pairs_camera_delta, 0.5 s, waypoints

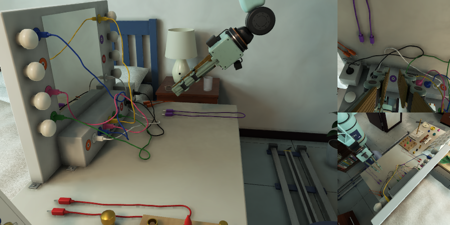R 39 -90 1001, -73 59 34, -9 41 -91, 21. Camera 479, -2 -91 -41

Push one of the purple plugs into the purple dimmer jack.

position x=+8 y=+6 z=+96 rotation rx=+0.1 ry=-1.2 rz=+1.0
